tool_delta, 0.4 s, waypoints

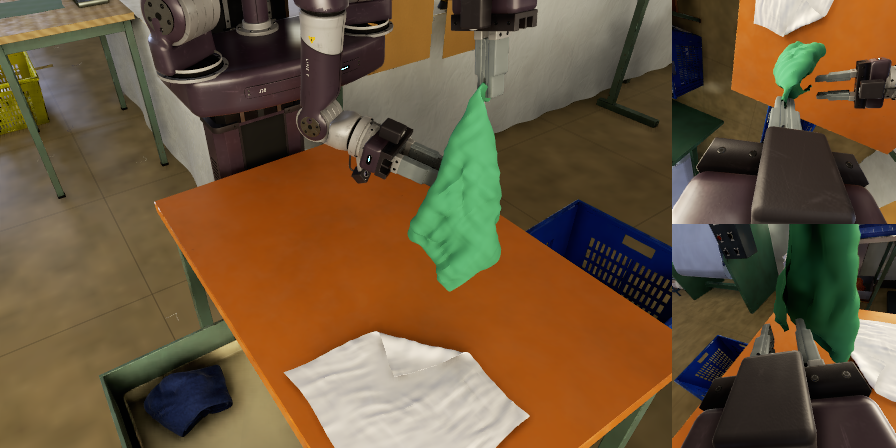R 154 461 712, 87 24 -44, -45 0 -89, 33. L 198 295 664, 6 97 -22, -64 21 74, 2. Base. Camera 1481, -2 62 79, 100 3 0

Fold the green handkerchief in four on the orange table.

R502499534500500500500 L500500500500500500501 B500500500
